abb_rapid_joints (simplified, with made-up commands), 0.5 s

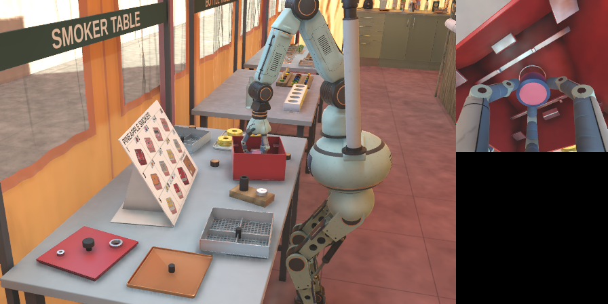R joints -29 16 138 -12 20 85, 264 156 81, 0 0 -100, 70 -72 0, 51, tips 0 -31 146, 30 18 146, -30 17 146. Torso joints 270. Base. Camera 6 1924 785, 19 -91 -37, -98 -22 2
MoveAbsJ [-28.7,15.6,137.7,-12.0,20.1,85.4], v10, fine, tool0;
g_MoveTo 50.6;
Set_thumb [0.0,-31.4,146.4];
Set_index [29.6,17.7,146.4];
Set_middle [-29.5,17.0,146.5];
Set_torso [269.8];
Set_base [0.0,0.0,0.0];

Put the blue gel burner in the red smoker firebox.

MoveAbsJ [-28.2,22.2,137.9,-17.9,13.2,91.1], v80, fine, tool0;
g_MoveTo 36.2;
Set_thumb [0.0,-18.1,141.8];
Set_index [12.7,7.9,140.0];
Set_middle [-12.2,6.7,140.1];
Set_base [-0.2,0.1,0.0];
